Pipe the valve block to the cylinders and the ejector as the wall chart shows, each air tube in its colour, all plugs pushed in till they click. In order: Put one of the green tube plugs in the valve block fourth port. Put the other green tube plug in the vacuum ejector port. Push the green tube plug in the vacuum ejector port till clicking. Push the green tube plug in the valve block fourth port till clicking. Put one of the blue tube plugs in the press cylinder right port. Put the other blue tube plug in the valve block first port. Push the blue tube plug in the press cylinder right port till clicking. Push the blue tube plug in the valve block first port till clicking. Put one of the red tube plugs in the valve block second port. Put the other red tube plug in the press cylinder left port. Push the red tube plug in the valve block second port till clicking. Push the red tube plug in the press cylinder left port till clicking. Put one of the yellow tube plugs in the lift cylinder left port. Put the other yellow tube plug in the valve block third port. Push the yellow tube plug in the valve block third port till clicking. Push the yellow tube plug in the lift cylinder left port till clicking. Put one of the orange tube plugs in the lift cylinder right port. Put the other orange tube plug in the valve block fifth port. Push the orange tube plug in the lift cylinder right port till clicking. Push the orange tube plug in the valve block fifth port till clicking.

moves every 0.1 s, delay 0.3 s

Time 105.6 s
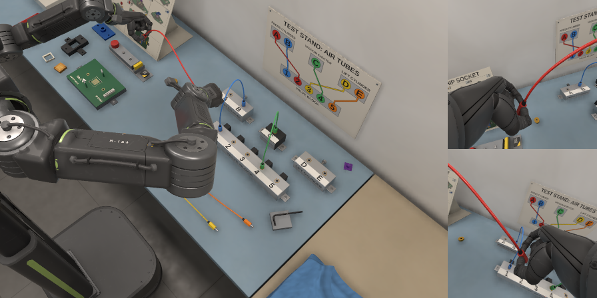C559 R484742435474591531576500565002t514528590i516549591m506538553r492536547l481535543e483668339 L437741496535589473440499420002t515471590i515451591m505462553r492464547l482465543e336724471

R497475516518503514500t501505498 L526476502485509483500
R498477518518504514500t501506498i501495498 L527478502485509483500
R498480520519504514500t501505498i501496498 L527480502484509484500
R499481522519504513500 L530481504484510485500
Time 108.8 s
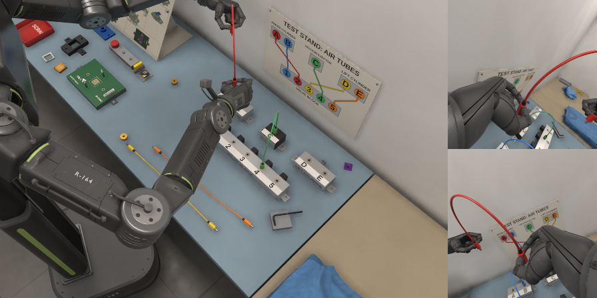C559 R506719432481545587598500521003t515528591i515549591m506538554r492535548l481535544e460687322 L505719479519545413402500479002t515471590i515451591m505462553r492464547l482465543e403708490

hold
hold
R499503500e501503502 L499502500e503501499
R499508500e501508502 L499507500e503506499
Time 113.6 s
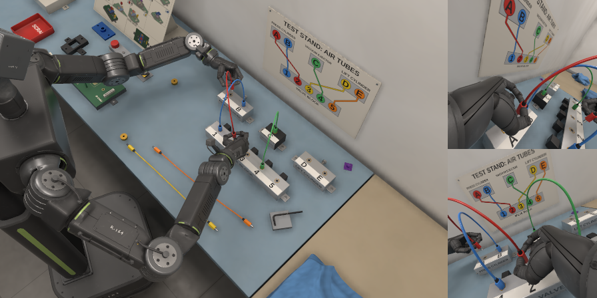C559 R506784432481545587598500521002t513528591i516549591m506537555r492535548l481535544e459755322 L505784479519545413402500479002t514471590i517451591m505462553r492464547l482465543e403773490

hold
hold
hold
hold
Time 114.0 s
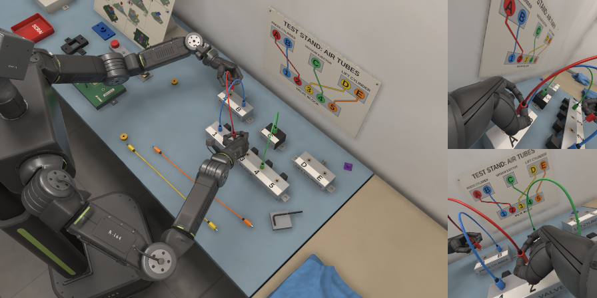C559 R506784432481545587598500522002t513528591i516549591m506537555r492535548l481535544e454765324 L505784480519545413402500479002t514471590i517451591m505462553r492464547l482465543e403773490

R498501501 L499500500
R498509505 L497509504
R498518509500499500500 L496518508500499500500
R498523510498499502500 L495523509501499503500
R499522509496499504500 L496521507501499505500
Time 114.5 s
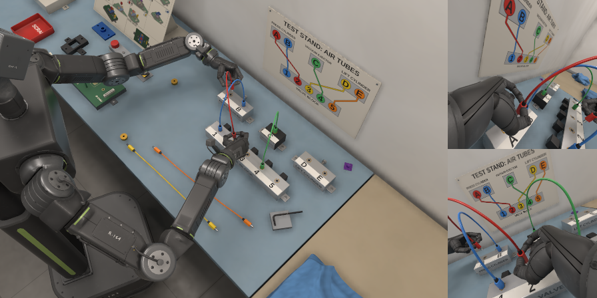C559 R506784432481545587598500521002t513528591i516549591m506537555r492535548l481535544e453767324 L505785480519545413402500479002t514471590i517451591m505462553r492464547l482465543e403773490

R499514505t502505498 L497513504501499505500
Lt502492496
R499502500
L498500500
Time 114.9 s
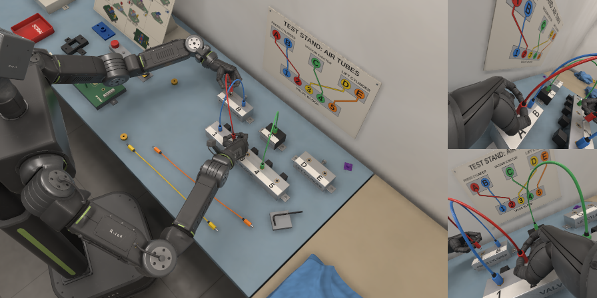C559 R506791435479546586597502522002t513528591i516549591m506537555r492535548l481535544e453769327 L504791482518546413402497478002t514471590i517451591m505462553r492464547l482465543e403773490

hold
hold
hold
hold
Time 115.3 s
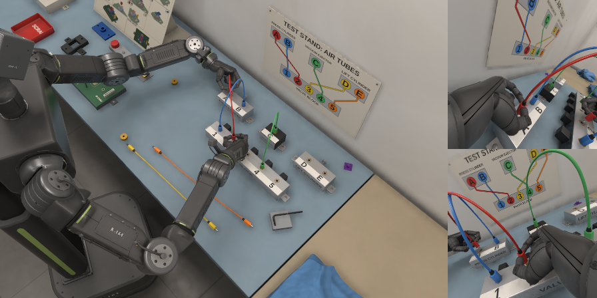C559 R506793435478547585597504523002t515528591i516549591m506537555r492535548l481535544e454769328 L504793482518547414403495477002t514471590i517451591m505462553r492464547l482465543e403773490

L498499499
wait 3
R499501500498500499500 L499500500501500501500
R500502500496500498500 L499502500502500502500
R500502500496500498500
R499502500497500499500
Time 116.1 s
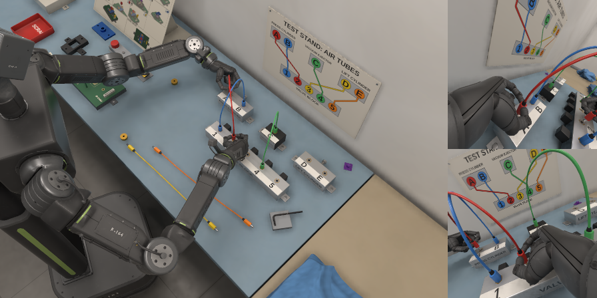C559 R506793436478547585597504523002t515528591i516549591m506537555r492535548l481535544e454769328 L504793482518547414403495477002t514471590i517451591m505462553r492464547l482465543e403773490

R499503500 L499501500
R498503500 L499503499
R499504500 L499504499
R499504500499500500500 L499504499501500500500
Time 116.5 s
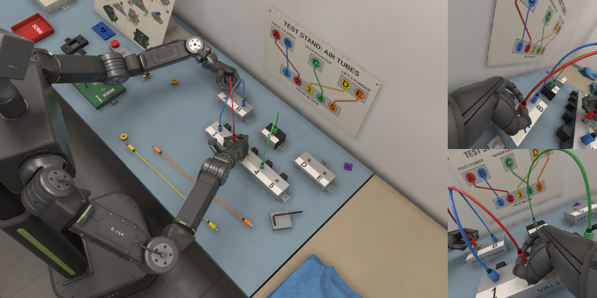C559 R506794436479551583597504522002t515528591i516549591m506537555r492535548l481535544e454769329 L504793483517549414403493477002t514471590i517451591m505462553r492464547l482465543e403773490

R499503500495500499500 L499502500505501501500t503492496
R499501500490500498500 L498501500511501503500
R499500500486499497500t499505497i500497499 L498500500515501504500
R499500500484499496500t499506497i500496499 L499499499517501504500
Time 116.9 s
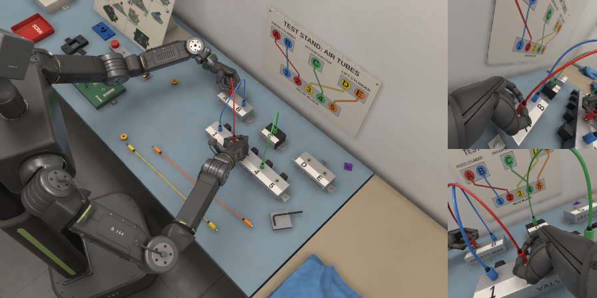C559 R506795436479552583597504522002t515528591i516549591m506537555r492535548l481535544e454769329 L504795482517549415403494477002t514471590i517451591m505462553r492464547l482465543e403773490

R499500500484499496500t500506496i501495498m500501499 L499499499518501504500
R499499500485500496500t500505497i501496498 L499499499517501504500
R499499500489500497500t499506497i501494498r500501499l501500499 L499499500513501503500
Rt498504499i500496499
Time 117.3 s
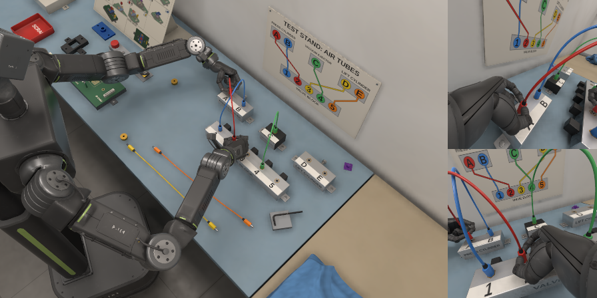C559 R506796435480564574597504523002t515528590i515549592m506537555r492535548l481535544e456767331 L504795483513563423403493477002t516471590i517451591m505462553r492464547l482465543e403772491

Rl501500500
R499500500499500500500t499505498i501496498r500500501
Ri501495497
Rt500506497i501494497r499500500
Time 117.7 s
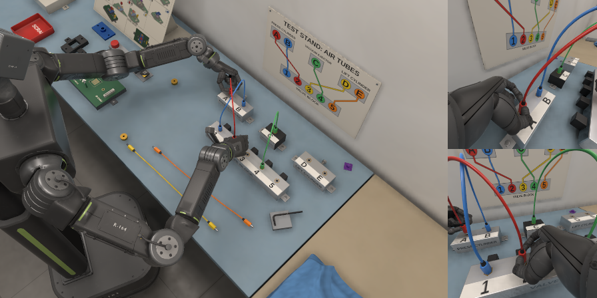C559 R506796435482573566597504522003t515528590i515549592m506538554r492536547l482535543e458766333 L504796483510573433403493478002t517471590i517451591m505462553r492464547l482465543e403770492

Rt501509496i502491496 L498500500t500489495i500511494r500500501
R498502500t502516491i503486491 L498502500t501482490i502517489m500500501
R498503500t503522485i504480485 L497504500t502479486i505520485
R499504500 L497505500t502478486i505521484
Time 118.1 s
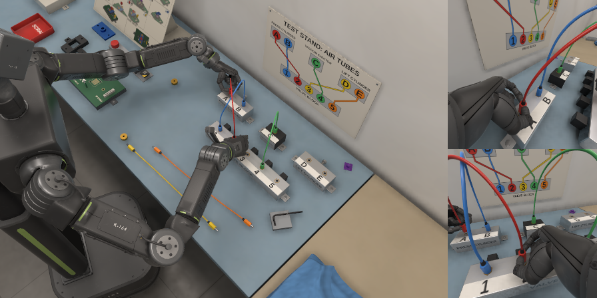C559 R506796435482573566597504522002t514528590i515549592m506538554r491536548l482535544e458765333 L504796483510573433403493478002t517471590i516451591m505462553r492464547l482465543e403770492

R499505499t503523485i504480485m500500499r500500499l500500499 L497506501r500500499
R498505499 L497506500m500500499
R497505500 L496505500t501480487i505522483
L496504499
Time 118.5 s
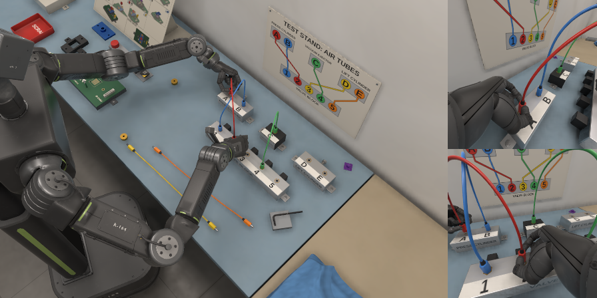C559 R506797435482573566597504522002t515528590i516549591m506538554r491536548l482535544e458766333 L504796483511573433403494478001t517470590i515450592m505462554r492464548l482465543e403770492

R497504501 L497503499
hold
L497503500
hold
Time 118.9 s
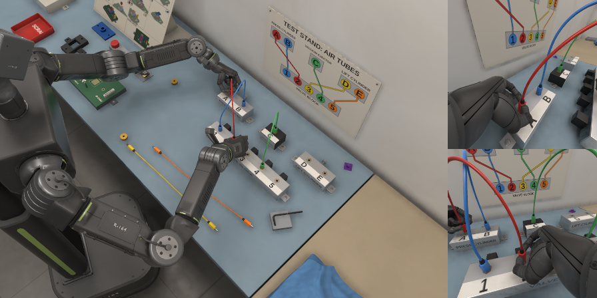C559 R506797435482573566597503522002t515529591i516549591m506538553r491536547l482535543e457766333 L504797483511573433403494478001t517469590i515449592m505462553r492464547l482465543e403771492

hold
R498501500t501517490i503485491 L498501500t500486492i503517488
R499499500t500505498i501495498 L498499499t500496498i501506497
R498494500500500499500t500499500i500501500 L499494500500500499500t500501500i500499500
R498489500501500498500t500498500 L498489500500500496500t500502500
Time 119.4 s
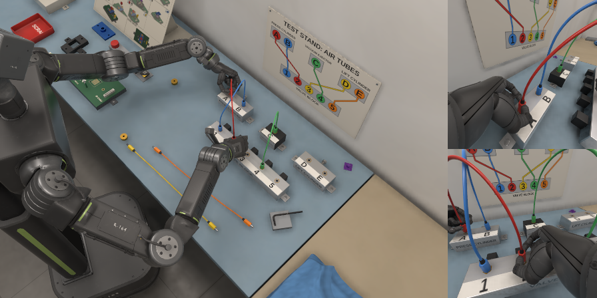C559 R506797435482573566597503522002t515529591i516549591m506538553r491536547l482535543e457766333 L504797483511574433403494478001t517469590i515449592m505462553r492464547l482465543e403771492

R498486499501500497500t500498500i500502500 L499486501500500495500t500502500i499498500
R498486499501500497500t501497500i500502500 L498486501500500494500t500502500i499498500
R498491499t500496500i499505500m500499502r500500501l500500501 Lt500503500i499496500
Rt500497500i499504500m500499505r500498503l500499503 Lt499504500i500497499m500501504r500502502l500501503
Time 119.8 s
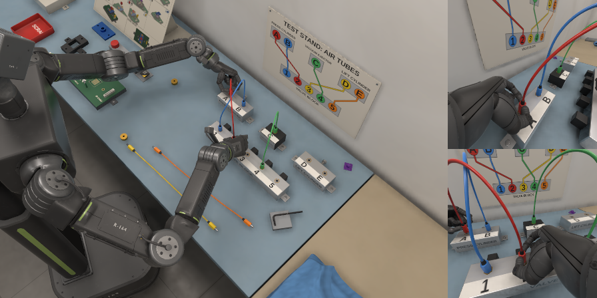C559 R506796435483573566597502522004t515527591i516550592m506538553r491536547l482535543e457766332 L504795483512573433403496478003t517471590i515448593m505462553r492464547l482465543e403771492

R499498500r500498505 Lt498503500i500499499m500502506r500502505
Rm500500505r500499503l501499504 Lm500501506r500501504l501502503
Rm500500505 Lt499502501m500500505r500500503l501501503
Rr500500502l500500502 Lt499501501m500499504r500500502l501501503
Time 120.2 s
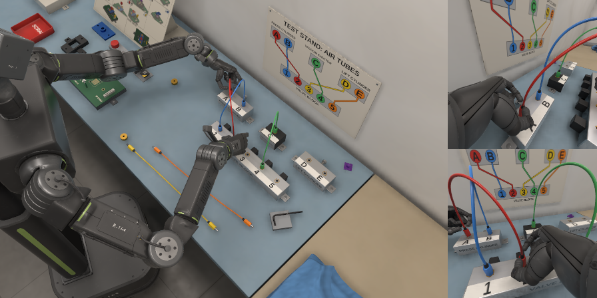C559 R506793435485573566598500522009t515523591i515555592m506537556r491535549l481534545e458765332 L504793483515573433403500478008t517474590i515444592m505463555r492465548l482466544e401772493

L500499499l500500503
R499500499l500500501 Lm500500502r500500502
Rt499505500i500495500m500500501r500500503l501499502 L501500498t500495500i501505500r500500503
Ll500500501
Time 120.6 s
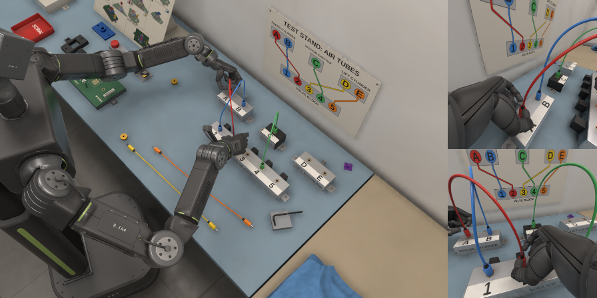C559 R506793435485573566598500522010t515523591i515555592m506537561r491534552l482533548e458765332 L504793483515573433402500478009t515476591i515445592m505463561r492466552l482467548e401772493

R499500499i501495500 Li500505500
Rt500502500i500496500 Li500504500
Ri500497500 Li500503500
Rt500501500 Lt500499500
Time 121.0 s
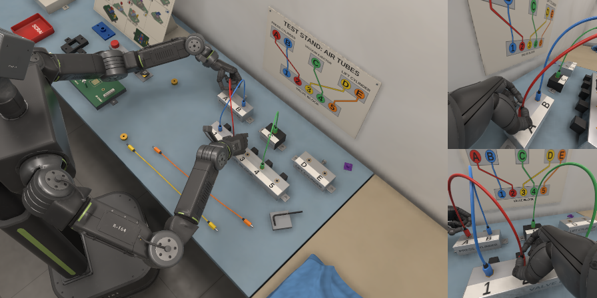C559 R506793435485573566598500522004t514527591i515551592m506537562r491534555l482532550e458765331 L504793483515573433402500478003t515472591i515449592m505464562r492466555l482467550e402772493

Lt500502499i500501499
Rt501501499i501497499m500500499r500500499l500501499 Lt500499499i501503499m500500499r500500499l500500499
R499500500m500500497r500500497l500501498 L498500500t500498500i500501500m500499500r499500500l501500500
R499502500t501502499i501496499 L498502501t500498500i500502500
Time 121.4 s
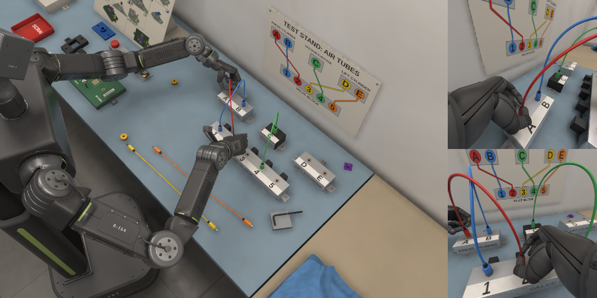C559 R506793435485573566598500522001t514529591i515548592m506537562r491534555l482532550e458765331 L504793483515573433402500478000t515471591i515452592m505464562r492466555l482467550e402772493

R499505500t500502500i500501500m500500501r500500501l500500501 L498504501t500498499i500502499m500500498r500500498l500500499
R500507500i499502500r500500502 L499507501t500498499m500500497l500500498
R500509501 L500509500
R501511501t499502501 L501511500m500500498r500500498l501500498
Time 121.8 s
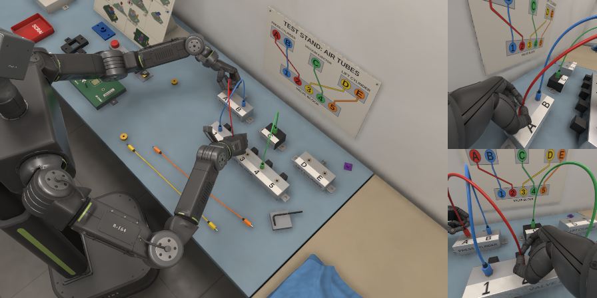C559 R506793435485573566598500522000t515529590i516546592m506537560r491534553l482533548e458765331 L504793483515573433402500478000t515470590i515453592m505463562r491466555l482467550e402772493

R501513502t499501500i500499500 L502512500m500500498
R502514502i500498500m500500498r500500498l501500498 L502513501r500499498l500499499
R501514502m500500497 L502513501
Rr500500498
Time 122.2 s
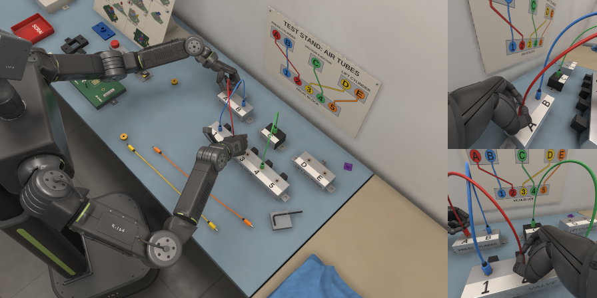C559 R506794434485573567597499522000t516531590i516548590m506537562r491534555l482533550e457765332 L504794483516573433402501478000t516470589i516453590m505463559r492466552l482467548e402772492

Rm500500497r500500498l500500498
L500509500
hold
hold
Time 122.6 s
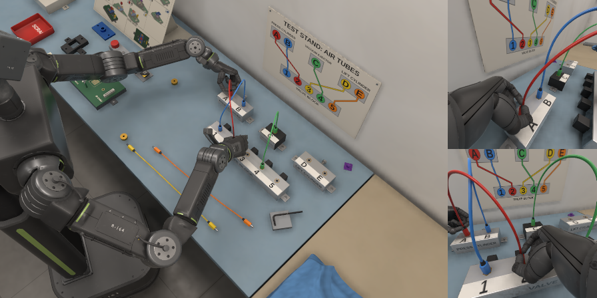C559 R506795435485573567597499522000t517530589i516547589m506537559r491534553l482533548e457766333 L505796483516573433402501478000t517470589i516454590m505463558r492465551l482466547e403771491

R500507501 L500506500
R500504501 L500504500
R499501500 L500501500
R499498500 L499498499
R499496500 L499496499
R499494499t498502499r500501499 L499494500l500500499
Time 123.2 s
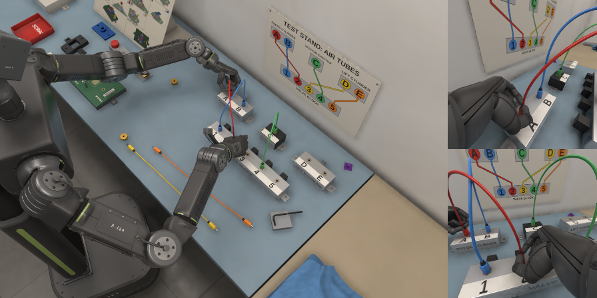C559 R506795435485573567597499522000t517530589i516547589m506537558r491534552l482533547e457766332 L505796483516573433402500478000t517470589i516454590m505463557r492465551l482466547e403771492

R500488493t500501499r500500499 L497488506t499500500i500498500m500500501r500500501l501500500
R501483486t502499499i500501499r500499500 L495482513t499505501i499492501m500500502r500501502l500500501
R502479481t502498500i500502499r500500501 L493478519t499509501i498489501r500501504
R502477479t500492501i499509501m500500502r500500502l500500501 L492477521i498490501m500500502l500500501
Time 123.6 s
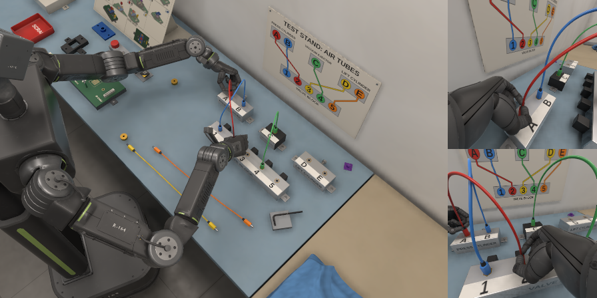C559 R506795435485573566598500522000t515530590i516547591m506537558r491534552l482533547e457766332 L505795483515573433402500478000t515471590i516454591m505463557r492465551l482466547e403772492

R503477478t498491502i499510501r500500503 L491477521t499505500m500500503l500500501
R503478479i499508501m500500504r500500502l501499502 L492478520i500498500m500500503l500500501
R502484485t498496500r500500502 L494484514l500500501
R500491492l500500501 Ll500500501
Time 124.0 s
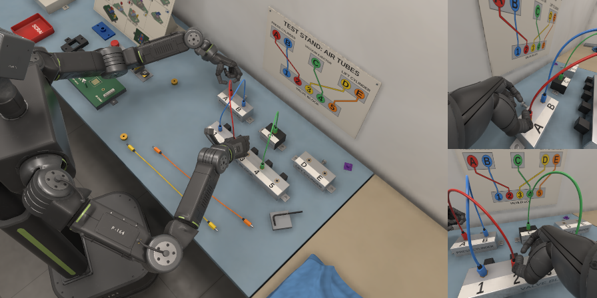C559 R507789430485573566598500522002t517528590i515549590m506537558r492534552l482533547e458762327 L503789488515573433403500478011t514478591i514444592m505463559r492466554l482466548e402769495

Rr500500501l500500501
R499499499 Ll501501501
Ri500501500l500500501 L499499500
hold
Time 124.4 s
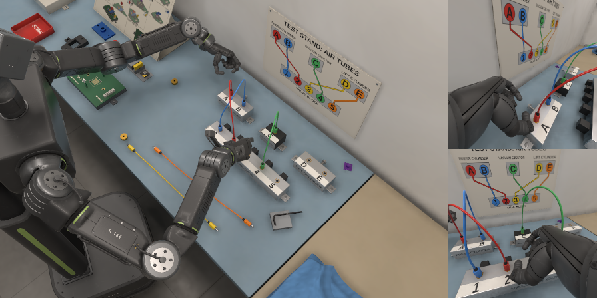C559 R508783424485573566598500522013t515521591i515557591m506537562r492534555l482532549e457758322 L501783493515573433403500478014t514479591i514442592m505463562r492466555l482466549e401767498

B499498501
B495494503
Rm499500501 B489488507
B484481510
B479474513
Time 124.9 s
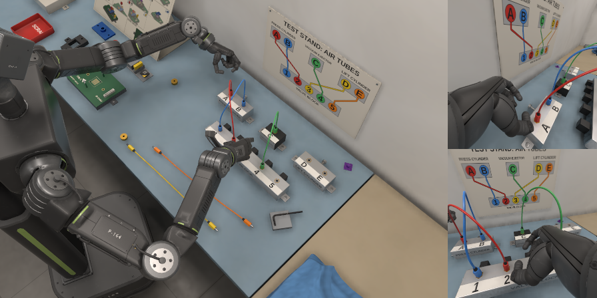C559 R508783424485573566597500522014t514520590i514558591m506537562r492534555l482532550e457758322 L501783494515573433403500478014t514479591i514442592m505463562r492466555l482467550e401767498

B474469517
B469464520
B466459522
B463454524
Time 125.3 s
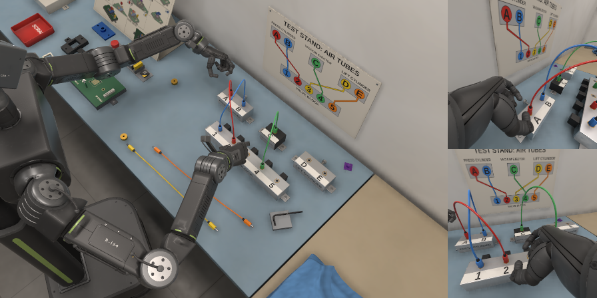C559 R504783419483573566597500525014t514520590i514558591m505537563r492534555l482532550e456758315 L495783488517573433403500475014t514479591i514442592m505463562r492466555l482467550e395767489

L499499498 B460451526
B458449527
B457447528
B456446528
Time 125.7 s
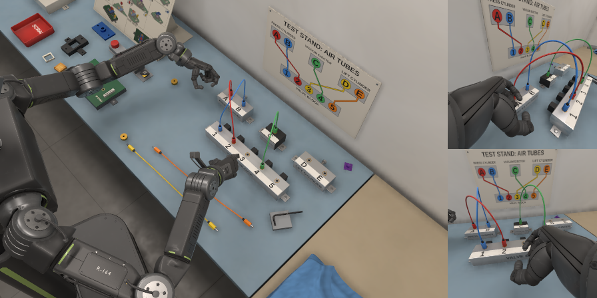C559 R496783407479573564595500531014t514520590i515558591m505537563r492534555l482532550e455758300 L482783475521573435405500469014t514479591i514442592m505463562r492466555l482467550e382767470

B456446528
B456447528
B458448528
B460451526
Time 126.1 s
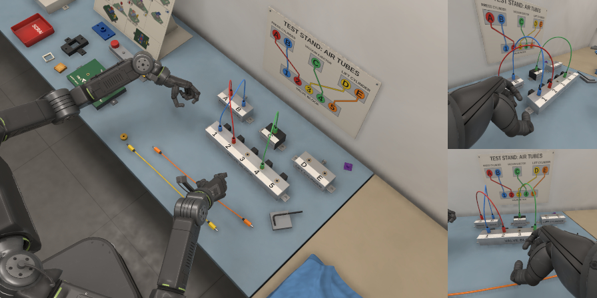C559 R486783389473573563592500539014t514520590i515558591m505537563r492534555l482532550e455758280 L467783457527573437408500461014t514479591i514442592m505463562r492466555l482467550e368767443

B462454524
B465458522
B469463520
B474468518
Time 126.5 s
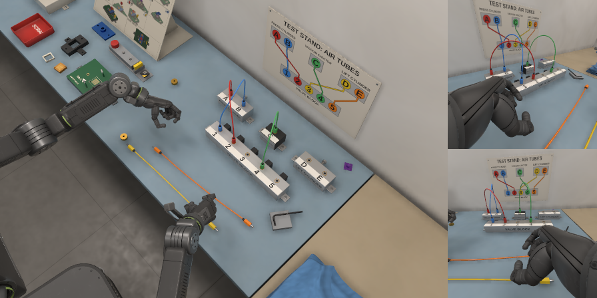C559 R478783371468573560588500547014t514520590i515558591m505537563r492534555l482532550e456758260 L453783437532573439412500453014t514479591i514442592m505463562r492466555l482467550e356767415

B478473515
B483480511
B488487507
B494493504
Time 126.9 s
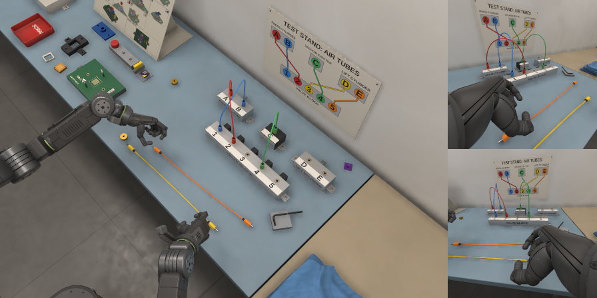C559 R473783358464573558585500552014t514520590i515558591m505537563r492534555l482532550e458758246 L444783422536573442415500448014t514479591i514442592m505463562r492466555l482467550e348767394

hold
hold
hold
hold
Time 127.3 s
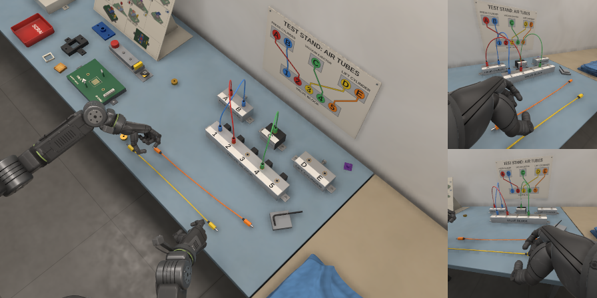C559 R471783353463573557584500554014t514520590i515558591m505537563r492534555l482532550e459758240 L441783416537573443416500446014t514479591i514442592m505463562r492466555l482467550e346767386

hold
hold
hold
hold
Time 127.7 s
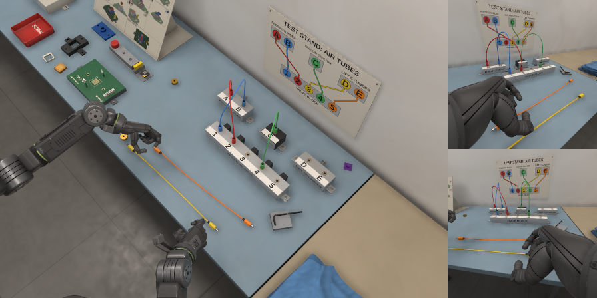C559 R472783353463573557584500554014t514520590i515558591m505537563r492534555l482532550e459758240 L441783416537573442416500446014t514479591i514442592m505463562r492466555l482467550e346767386

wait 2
Re502495501
Re506486500
Re509477500
Re510473499
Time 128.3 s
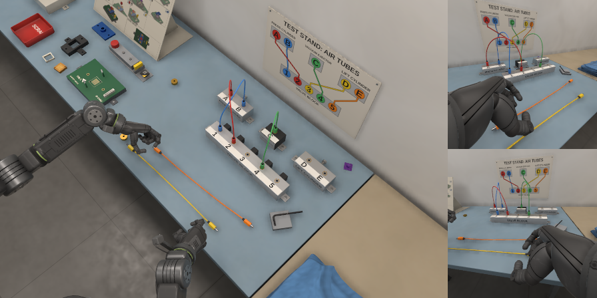C559 R472783353463573557584500554014t514520590i515558591m505537563r492534555l482532550e459758240 L441783416537573442416500446014t514479591i514442592m505463562r492466555l482467550e346767386

Re510470501
Re508475502
hold
hold
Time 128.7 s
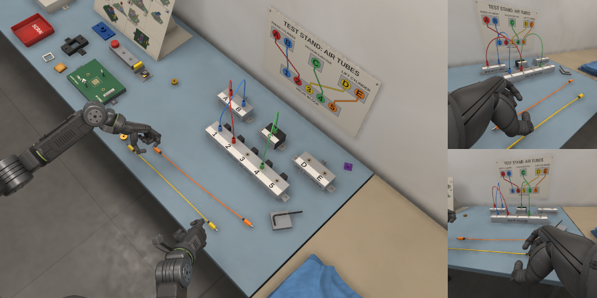C559 R471783353463573557584500554014t514520590i515558591m505537563r492534555l482532550e461752240 L441783416537573442416500446014t514479591i514442592m505463562r492466555l482467550e346767386

hold
hold
hold
Le498495504
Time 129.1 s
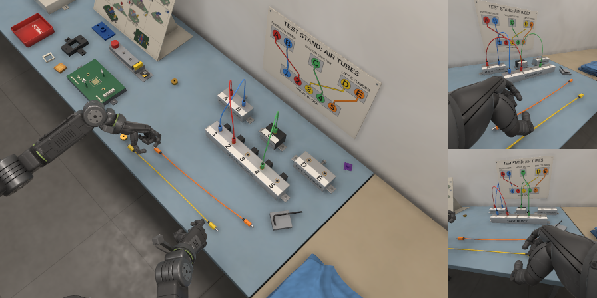C559 R472783353463573557584500554014t514520590i515558591m505537563r492534555l482532550e463746240 L441783416537573442416500446014t514479591i514442592m505463562r492466555l482467550e346767386

Le492488511
Le487481517
Le485476520
Le486473519
Le489472518
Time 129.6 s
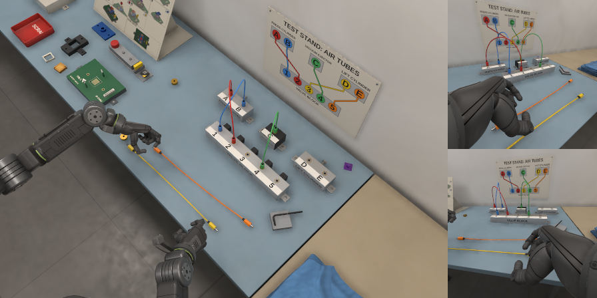C559 R472783353463573557584500554014t514520590i515558591m505537563r492534555l482532550e463746240 L441783416537573442416500446014t514479591i514442592m505463562r492466555l482467550e345766387

Le492471516
Le494470514
Le497470512
Le499470510
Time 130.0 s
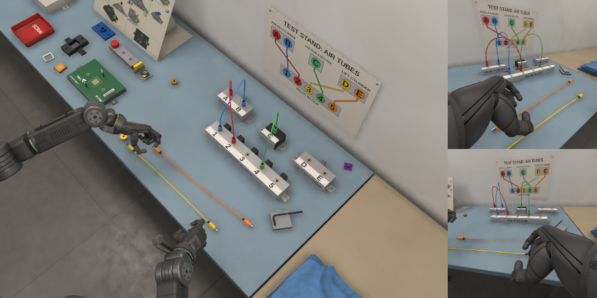C559 R471783353463573557584500554014t514520590i515558591m505537563r492534555l482532550e463746240 L441783416537573442416500446014t514479591i514442592m505463562r492466555l482467550e339758393

Le501471508
Le502476505
hold
hold
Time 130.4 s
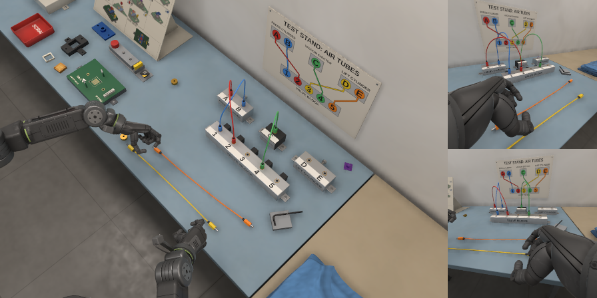C559 R471783353463573557584500554014t514520590i515558591m505537563r492534555l482532550e463746240 L441783416537573442416500446014t514479591i514442592m505463562r492466555l482467550e337748398

hold
hold
hold
R502501501495499496500 L496501500505499504500
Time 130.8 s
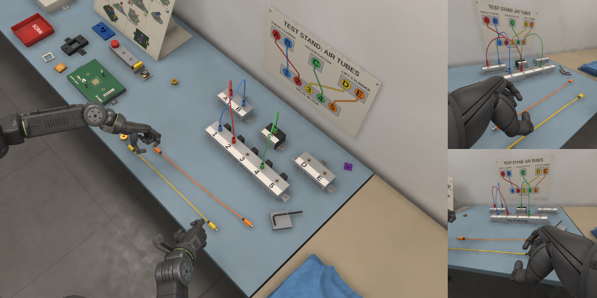C559 R471783353463573557584500554014t514520590i515558591m505537563r492534555l482532550e463746240 L441783416537573442416500445014t514479591i514442592m505463562r492466555l482467550e337742399

R505503502490498491500 L493503502510498509500
R507505504485497487500 L489504505515497512500
R509506504483496485500 L487505507518496514500e501470504
R509505505482496484500 L487505507519496515500
